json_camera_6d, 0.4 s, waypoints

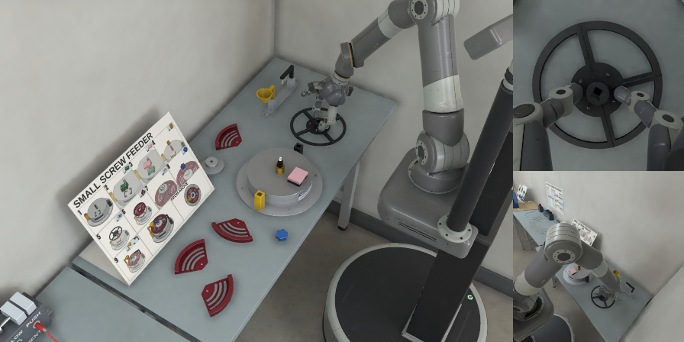R 222 -181 2043, -31 69 65, -20 -72 66, 42, tips 0 -34 176, 30 125 157, 0 32 178, -30 124 157. Base. Camera 1415, 0 -68 -74
{"arm": {"position": [0.222, -0.181, 2.043], "rotation": [-0.930, -0.069, -0.360, -0.204, -0.719, 0.665], "gripper": 0.042, "thumb": [0.000, -0.034, 0.176], "index": [0.030, 0.125, 0.157], "middle": [0.000, 0.032, 0.178], "ring": [-0.030, 0.124, 0.157]}, "base": [0.000, 0.000, 0.000]}

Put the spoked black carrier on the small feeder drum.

{"arm": {"position": [0.222, -0.181, 2.044], "rotation": [-0.930, -0.069, -0.360, -0.203, -0.721, 0.663], "gripper": 0.035, "thumb": [0.000, -0.029, 0.176], "index": [0.030, 0.124, 0.157], "middle": [0.000, 0.028, 0.178], "ring": [-0.030, 0.124, 0.158]}, "base": [0.000, 0.000, 0.000]}
